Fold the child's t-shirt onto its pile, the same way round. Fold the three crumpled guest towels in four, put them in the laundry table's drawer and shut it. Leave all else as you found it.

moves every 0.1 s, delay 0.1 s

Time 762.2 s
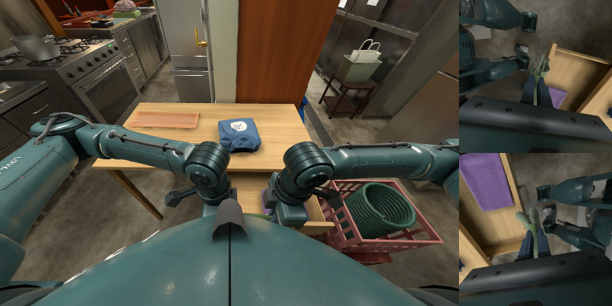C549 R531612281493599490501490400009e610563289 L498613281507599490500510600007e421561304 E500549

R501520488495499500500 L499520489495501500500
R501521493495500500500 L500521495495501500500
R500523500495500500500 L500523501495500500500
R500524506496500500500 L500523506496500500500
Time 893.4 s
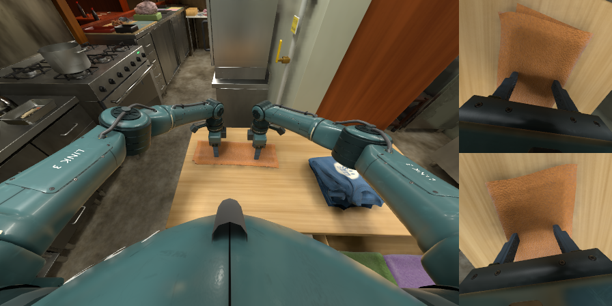C549 R533637366500600500500500400069e575566305 L488637368500600500500500600069e449558309 E500549

R503501490 L502502491
R504501489 L503501489
R504501489 L504501488
R505502488 L504502487
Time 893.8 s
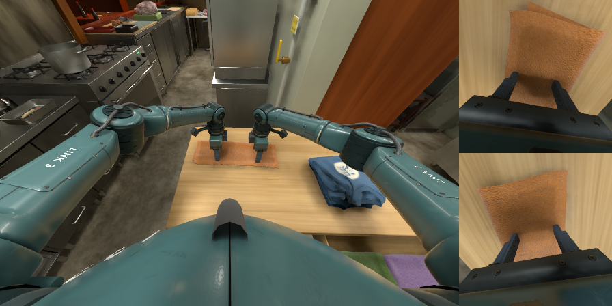C549 R534637361500600500500500400069e580567304 L489638363500600500500500600069e444557309 E500549

R505502486 L505502486
R505501486 L504501486
R505501486 L505501484
R505501485 L505502483
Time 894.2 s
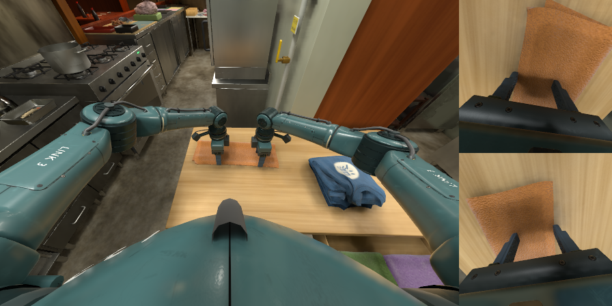C549 R536638355500600500500500400069e587568301 L491639357500600500500500600069e441555309 E500549

R506501484 L505502483
R506502484 L506502483
R506502484 L506502483
R506502483 L506502482
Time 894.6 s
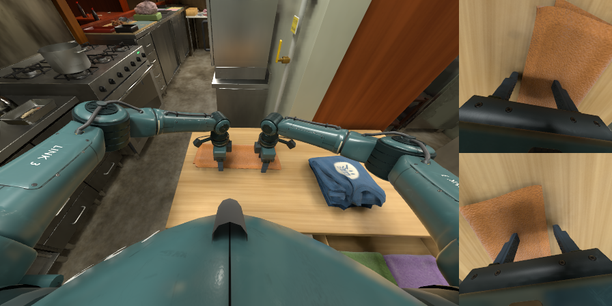C549 R539639348500600501500501400069e593568298 L494639349500600500500500600069e438555309 E500549

R506501483 L505502482
R506501483 L505501482
R506501483 L505501482
R505501484 L506501482
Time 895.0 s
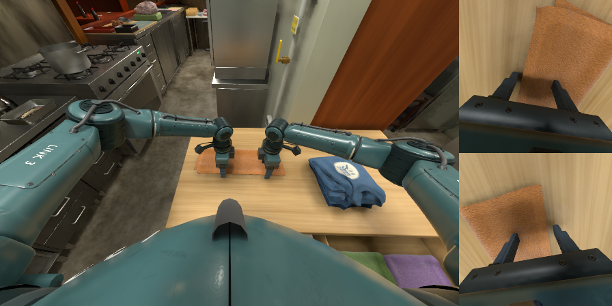C549 R541639341500600501500501400069e599569295 L496639342500600501500499600069e436554309 E500549

R505501484 L506501483
R506501485 L505502483
R506501485 L505501484
R505501486 L505501484
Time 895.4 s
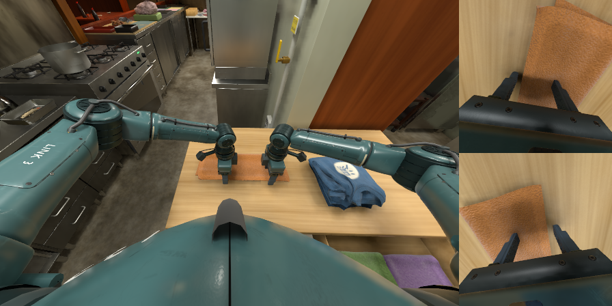C549 R544639334500600501500501400069e604569291 L499639335500600501500499600069e435553309 E500549

R504501487 L505501485
R504501487 L504501486
R504501488 L504502487
R504501489 L504502488
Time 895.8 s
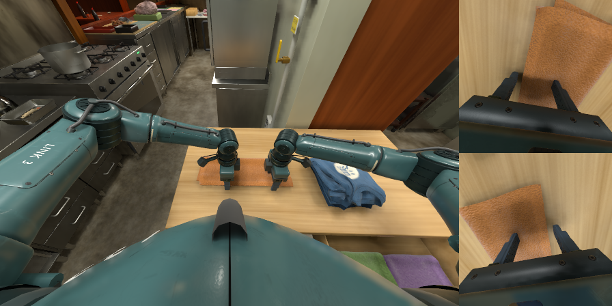C549 R546639328500600501500501400069e608569288 L501640329500600501500499600069e435553309 E500549

R503501491 L504501490
R503501492 L503501491
R502501495
hold
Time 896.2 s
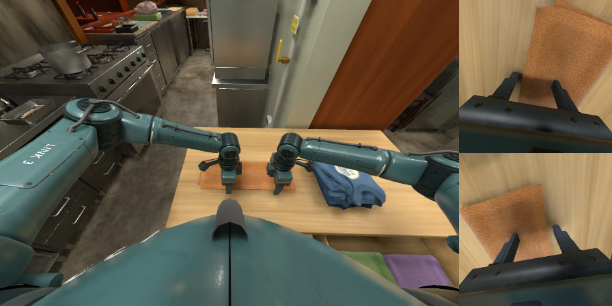C549 R547639325500600501500501400069e610569287 L502639325500600501500499600069e435553309 E500549

L500501499
hold
R500499500 L500500500
R500489500499501500500 L500490501499501500500
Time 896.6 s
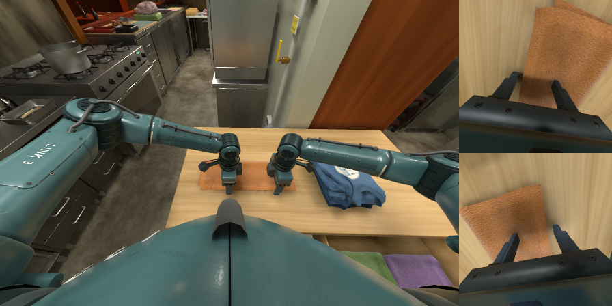C549 R547639325500600501500501400069e610569287 L502639325500600501500499600069e435553309 E500549

R500479500499502500497 L500480502499503500497
R499479500499504500500 L500478504499505500497
R499484500500507501496 L500483506499506500500
R498489499500510501500 L501489509499509499500
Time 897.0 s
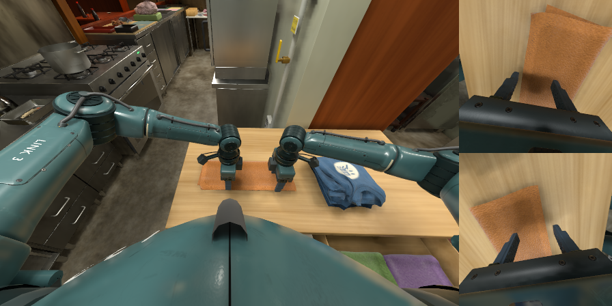C549 R547631325499600500493500400069e611566287 L502631326500600499506501600066e434549309 E500549

R496493498501512501500 L501493512499512498497
R494495497501513502500 L501495515498513498500
R494496495501514502495 L503496518499514498497
R493496495501515502500 L505496520499515498500
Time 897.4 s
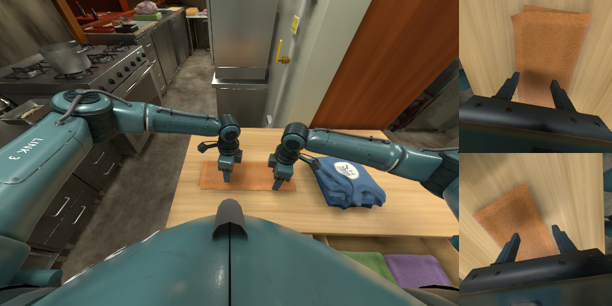C549 R544628323497600501474501404060e612566286 L503628333503600497526502597060e435549309 E500549

R492497495501516502500 L505497520499516498500
R491498496501516502500 L505498519499517497500
R490499497502516501500 L504500518499517498500
R488500499502517501500 L506500516499517498500
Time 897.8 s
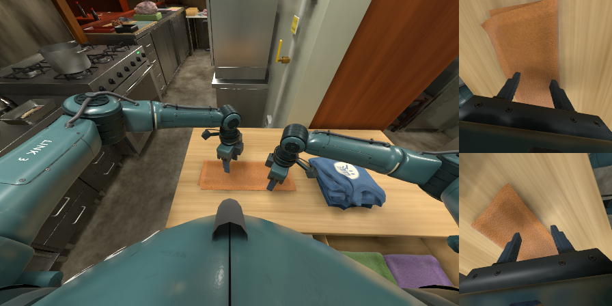C549 R541627321495600505451502413060e611568286 L504628341505600494549503587060e439552310 E500549

R488501501501518501497 L508500514499517498497e516502501
R487501501501518501500 L509501513499517499500e520502501
R486501502501517501500e490504507 L510501513499518499500e522504500
R486501503501517501500e488503508 L511501511499518499500
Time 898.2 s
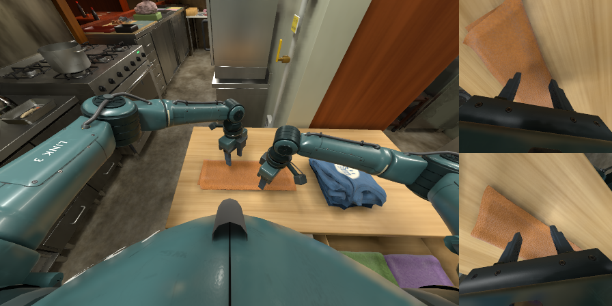C549 R535627322495600508429502430057e607570289 L508627347505599490571503571057e447552310 E500549

R485501503502518501500 L510502509499518499500
R486502503502517501500 L510503507499517499500
R487502503501517501500 L509502505499517499500
R488504503501517500500 L508503502500517499500
